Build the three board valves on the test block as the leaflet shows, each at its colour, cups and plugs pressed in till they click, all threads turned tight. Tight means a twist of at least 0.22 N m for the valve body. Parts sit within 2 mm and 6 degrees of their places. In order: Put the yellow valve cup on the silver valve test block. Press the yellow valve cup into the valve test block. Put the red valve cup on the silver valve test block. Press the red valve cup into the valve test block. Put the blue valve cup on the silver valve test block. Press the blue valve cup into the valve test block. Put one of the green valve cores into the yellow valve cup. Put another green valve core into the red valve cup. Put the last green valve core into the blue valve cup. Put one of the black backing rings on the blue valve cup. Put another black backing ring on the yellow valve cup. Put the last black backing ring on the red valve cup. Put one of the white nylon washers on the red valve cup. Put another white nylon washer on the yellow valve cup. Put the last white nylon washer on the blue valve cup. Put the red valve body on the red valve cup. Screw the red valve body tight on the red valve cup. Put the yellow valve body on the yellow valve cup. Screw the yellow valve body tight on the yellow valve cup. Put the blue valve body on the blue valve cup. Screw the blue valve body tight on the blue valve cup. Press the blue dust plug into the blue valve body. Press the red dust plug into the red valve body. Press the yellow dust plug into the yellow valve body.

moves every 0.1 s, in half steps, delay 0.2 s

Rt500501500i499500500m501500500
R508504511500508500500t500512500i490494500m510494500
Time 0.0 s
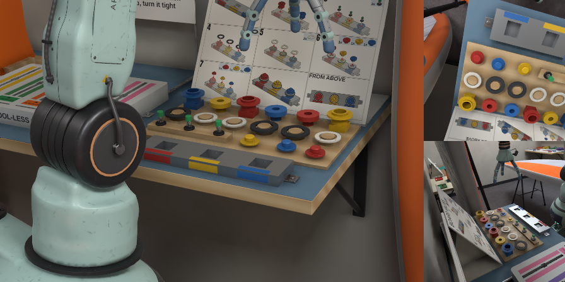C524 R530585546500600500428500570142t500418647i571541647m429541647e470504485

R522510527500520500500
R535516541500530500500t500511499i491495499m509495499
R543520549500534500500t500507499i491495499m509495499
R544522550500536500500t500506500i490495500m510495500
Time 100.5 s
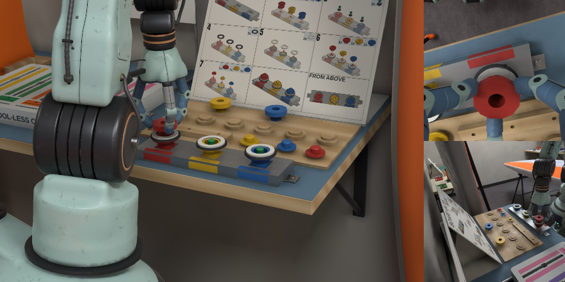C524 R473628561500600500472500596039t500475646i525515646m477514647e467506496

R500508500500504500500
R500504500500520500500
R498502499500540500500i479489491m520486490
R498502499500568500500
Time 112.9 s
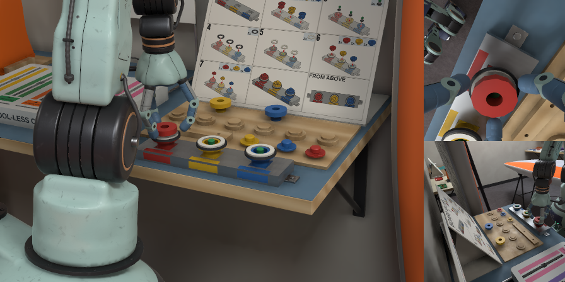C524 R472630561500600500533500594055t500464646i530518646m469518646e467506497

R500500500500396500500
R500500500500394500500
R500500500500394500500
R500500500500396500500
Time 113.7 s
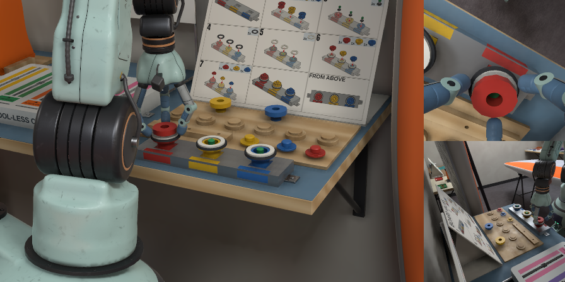C524 R472630561500600500405500531055t500464646i530518646m469518646e468507498

R500500500500394500500
R500500500502394501500
R500500500502394501500
R500500500501392498500
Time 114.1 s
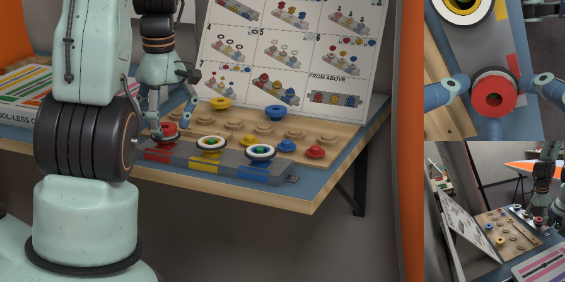C524 R472630561500600500411500454055t500464646i530518646m469518646e468507498

R500500500501402498500
R500500500500440500500
R500500500500476500500
hold
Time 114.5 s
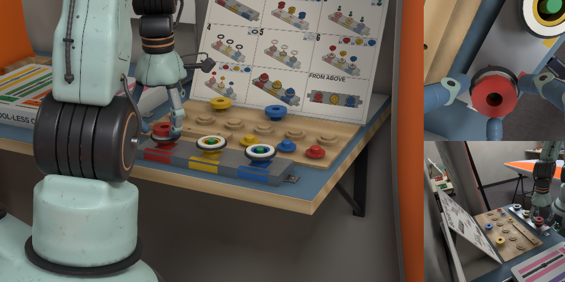C524 R472630561500600500465500406055t500464646i530518646m469518646e467506497

hold
R500500500500502500500t500505500i497498500m504498500
R500500500500504500500
R500500500500504500500t500505500m504498500
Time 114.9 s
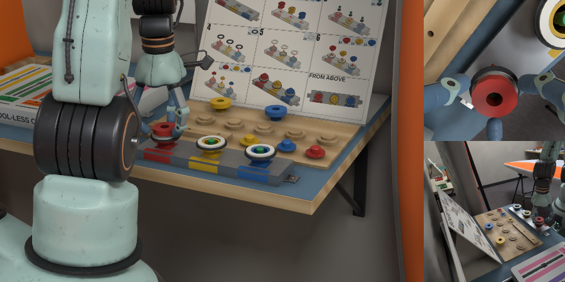C524 R472630561500600500469500405052t500467646i529517646m471517646e467506497

R500500500500504500500t500505500i497498500m504498500
Rt500505500i497498500m504498500
R500500500500506500500t500505500m504498500
R500500500500522500500t500499500i497498501m501499500
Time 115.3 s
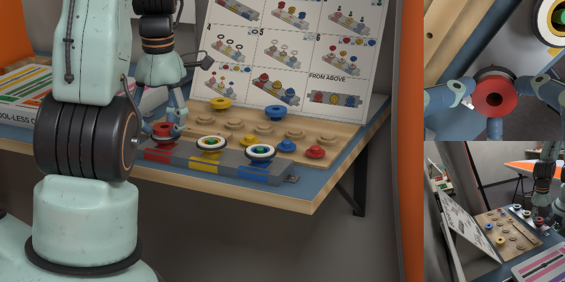C524 R472630561500600500467500406044t500471647i526515646m474515646e467506497

R500500500500542500500t500504499i497498499m504497499
R501500498500570500500t500510496i489494496m511492495
R500500500500594500500t500517493i482490491m518488491
R500500500499604502500t500518493i480490491m520487490
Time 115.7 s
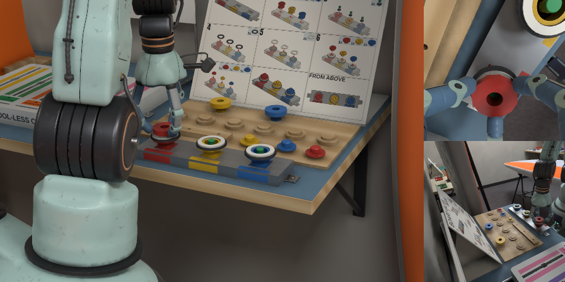C524 R472630561500600500432500427040t500472647i525514646m476514646e467506497

R500500500500606500500i481490491
R500500500500608500500m519488491
R500500500500608500500
R500500500500606500500
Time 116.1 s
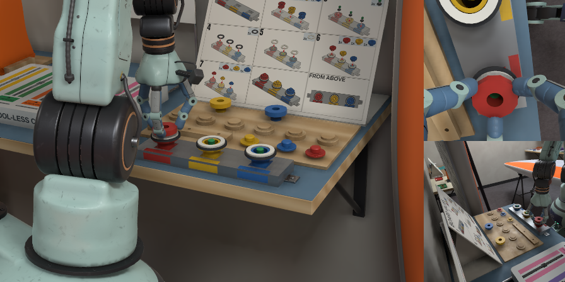C524 R472630561500600500401500488039t500473646i524514646m476514646e468507498

R500500500500608500500
R500500500500608500500
R500500500500608500500
R500500500500606500500
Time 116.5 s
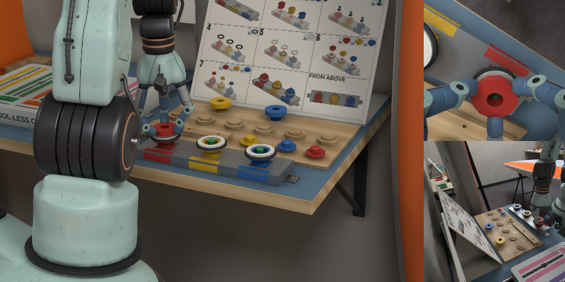C524 R472630561500600500422500562039t500473646i524514646m477514646e467507498

R500500500499608502500
R499500502500606500500
R499500502500608500500
R500500500500608500500m518487491
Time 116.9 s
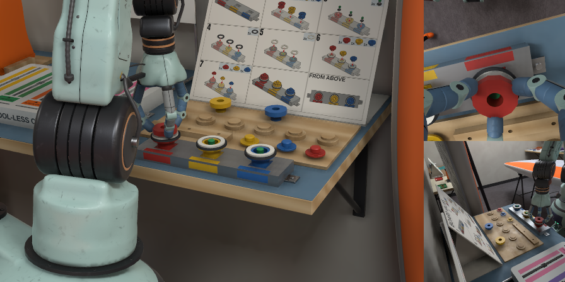C524 R472630561500600500489500599039t500473646i524514646m477514646e468507498

R500500500500606500500
R500500500500608500500
R500500500500608500500
R500500500500608500500
